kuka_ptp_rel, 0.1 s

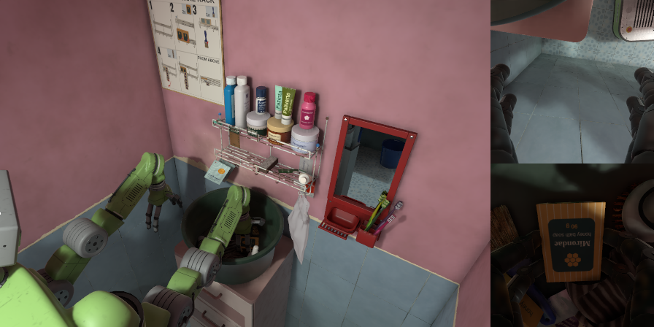R joints -3 57 9 36 39 -127 -151, 702 -196 1065, 1 -10 -99, -95 -30 2, 57, tips 18 -36 146, 18 37 147, -18 37 146, -18 -36 146. L joints -10 27 82 8 115 154 120, 595 108 1202, 1 -1 -100, -100 8 -1, 126, tips 18 74 147, 18 -74 147, -18 -74 147, -18 74 147. Torso joints 830. Base. Camera -57 -542 2055, 75 34 -57, 41 -91 -1

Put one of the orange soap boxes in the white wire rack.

R: PTP_REL {A1 -0.26, A2 -0.20, A3 1.77, A4 -0.10, A5 1.10, A6 -2.49, A7 2.11}
R: GRIP(42.2)
L: PTP_REL {A1 0.01, A2 -0.04, A3 0.06, A4 0.00, A5 0.00, A6 0.01, A7 -0.01}
